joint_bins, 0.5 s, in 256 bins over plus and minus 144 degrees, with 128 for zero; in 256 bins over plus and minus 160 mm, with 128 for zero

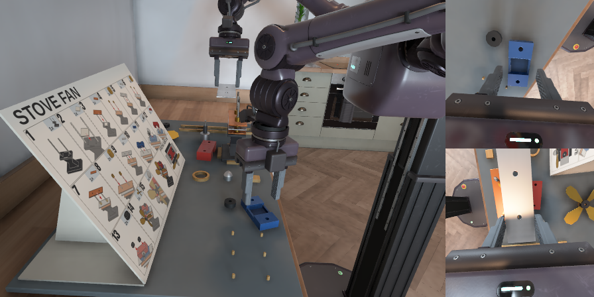R joints 128 28 -116 100 -59 36 -101, 492 -44 222, 0 28 -96, 100 -2 0, 49. L joints 120 62 -131 118 -72 6 -107, 413 293 62, 0 0 -100, -93 -36 0, 56. Torso joints 776. Base. Camera 499 789 381, -1 -91 -40, -100 -2 5

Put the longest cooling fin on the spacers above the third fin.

129 130 129 133 128 126 131 90 128 128 128 128 128 128 128 130 128 128 128 128
